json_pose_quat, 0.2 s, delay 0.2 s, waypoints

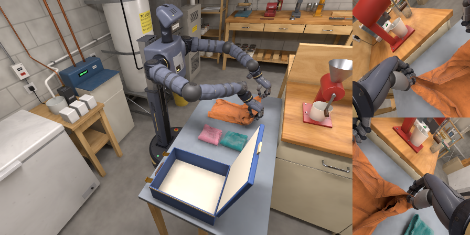R 661 -99 108, 0 0 -100, 99 14 0, 2, tips 16 39 122, 21 56 124, 4 57 124, -13 53 122, -28 55 109. L 676 118 121, -1 0 -100, -99 14 1, 0, tips 15 -41 123, 21 -55 125, 4 -55 125, -12 -51 122, -28 -54 109. Base. Camera 678 -1046 854, -39 66 -64, 89 45 -9
{"right": {"position": [0.661, -0.099, 0.108], "rotation": [0.000, -0.655, -0.756, 0.002], "gripper": 0.002, "thumb": [0.016, 0.039, 0.122], "index": [0.021, 0.056, 0.124], "middle": [0.004, 0.057, 0.124], "ring": [-0.013, 0.053, 0.122], "little": [-0.028, 0.055, 0.109]}, "left": {"position": [0.676, 0.118, 0.121], "rotation": [0.002, 0.656, -0.755, -0.002], "gripper": 0.000, "thumb": [0.015, -0.041, 0.123], "index": [0.021, -0.055, 0.125], "middle": [0.004, -0.055, 0.125], "ring": [-0.012, -0.051, 0.122], "little": [-0.028, -0.054, 0.109]}, "base": [0.000, 0.000, 0.000]}

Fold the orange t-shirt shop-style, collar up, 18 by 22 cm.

{"right": {"position": [0.682, -0.100, 0.086], "rotation": [-0.007, -0.642, -0.767, -0.008], "gripper": 0.000, "thumb": [0.016, 0.041, 0.122], "index": [0.021, 0.054, 0.123], "middle": [0.004, 0.058, 0.124]}, "left": {"position": [0.701, 0.118, 0.094], "rotation": [-0.001, 0.663, -0.749, 0.000], "gripper": 0.001, "thumb": [0.015, -0.044, 0.122], "index": [0.021, -0.051, 0.124], "middle": [0.004, -0.054, 0.125], "ring": [-0.012, -0.050, 0.122], "little": [-0.028, -0.053, 0.109]}}
